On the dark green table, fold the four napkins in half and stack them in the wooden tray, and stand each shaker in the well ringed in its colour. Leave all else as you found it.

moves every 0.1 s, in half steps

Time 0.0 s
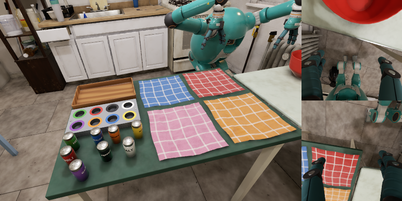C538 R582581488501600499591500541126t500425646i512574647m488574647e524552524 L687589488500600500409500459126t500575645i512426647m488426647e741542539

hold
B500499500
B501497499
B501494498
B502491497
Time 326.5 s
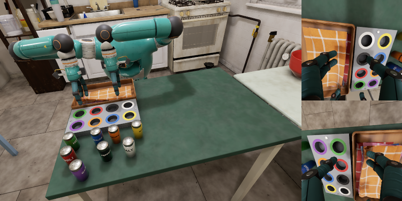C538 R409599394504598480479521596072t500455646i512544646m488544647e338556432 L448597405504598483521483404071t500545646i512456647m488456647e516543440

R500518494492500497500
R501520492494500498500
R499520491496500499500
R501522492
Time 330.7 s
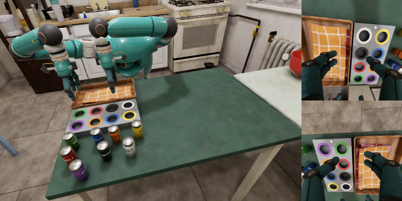C538 R405589390501600495479505598060t500461645i512538647m488538647e343553429 L444590401502600492521492403071t500545645i512456647m488456647e509543440

R477492494504500501500 L468524494487500496500
R475494494504500501500 L469526492486500498500
R475494492504500501500 L471530492486500498500
R477492492 L473532491488500498500
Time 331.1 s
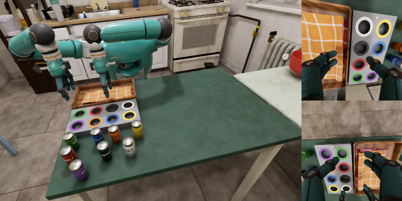C538 R400588389500600497479503598060t500461645i512538647m488538647e341554430 L438595399504599484521483404072t500545645i512456647m488456647e504544439

R480492496502500501500 L476532490490500499500
R482494496502500501500 L478534491492500499500
R485496495502500501500e496492507 L485534495494500500500
R489496496502500501500 L492532497494500498500
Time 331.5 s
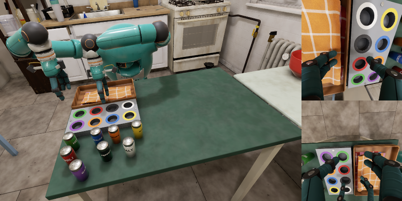C538 R396586388500600499479501598060t500461645i512538647m488538647e340553432 L433603397505597477520476405072t500545645i512456647m488456647e500547438

R494498498 L496528499
L499524502
R500500500 L502520501
L500516500
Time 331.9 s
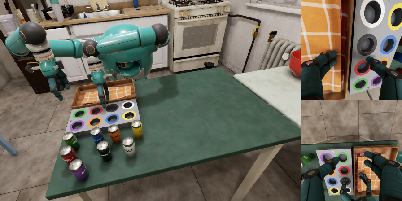C538 R395586388500600500479500598060t500461645i512538647m488538647e340553432 L432609397506597475520474406072t500545645i512456647m488456647e500549437

L499510502
L498502506
L500500506
L498500506
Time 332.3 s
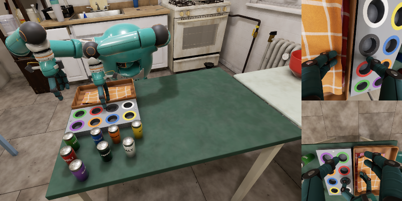C538 R395586388500600500479500598060t500461645i512538647m488538647e340553432 L432610398506597475520474406071t500545645i512456647m488456647e500550437

L497500508
L497500509
L499502510
L499502510
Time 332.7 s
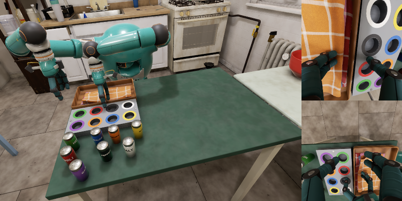C538 R395586388500600500479500598060t500461645i512538647m488538647e340553432 L432610399506597475520474406071t500545645i512456647m488456647e500549437

L497500509
L497502509
L497502508
L499502508
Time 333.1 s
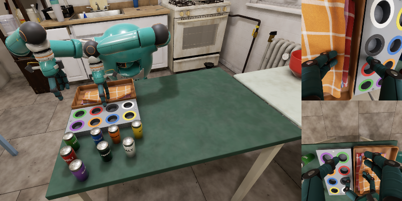C538 R395586388500600500479500598060t500461645i512538647m488538647e340553432 L431610402506597475520474406071t500545645i512457647m488457647e500549437

L500502506i500498500
L499502504
hold
Lm500498500
hold
Li500497500
L500500500t500496500i500503500m500504500
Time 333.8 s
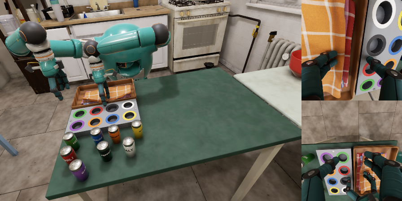C538 R395586388500600500479500598060t500461645i512538647m488538647e340553432 L431610403506597475520474406071t500545645i512457647m488457647e500549437

L499494502t500495500i500505500m500505500
L500486500t500499500i500501500m500501500
L500478500t500491499i500507499m500506499
L500474500t500498500i500502500m500502500
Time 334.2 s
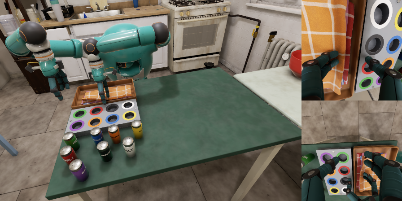C538 R395586388500600500479500598060t500461645i512538647m488538647e340553432 L431608403506597475520474406063t500540645i512461646m488460646e500548438

L501470498502500501500t500490499i500508499m500508499
L501468498504500501500t500502501i500499501m500500501
L504466501508500503500
L508466501509500503500
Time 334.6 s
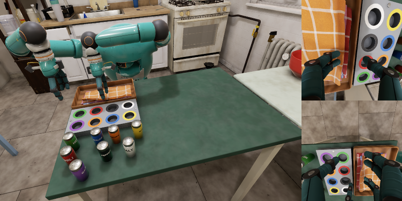C538 R395586388500600500479500598060t500461645i512538647m488538647e340553432 L431601403505597478520477405057t500537646i512463647m488464647e500545439

L512466502512500502500t500502500i500499500
L516464503514500502500
L520466502514500502500
L522468503512500502500
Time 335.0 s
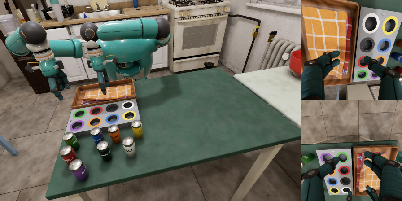C538 R395586388500600500479500598060t500461645i512538647m488538647e340553432 L435593404503599487521487403059t500539646i512462647m488463647e502543439

L523472506512500502500e515484507
L523474506511500504500e515486505
L526476504509500503500e518494502
L523480506508500501500
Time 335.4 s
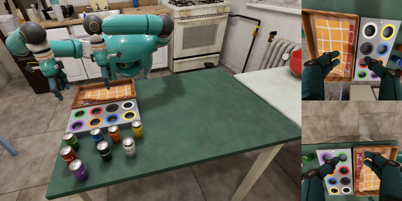C538 R395586388500600500479500598060t500461645i512538647m488538647e340553432 L439588405501600495521495402060t500539646i512462647m488463647e506541440

L520484504506500500500
L513488504506500502500
L508494503
hold
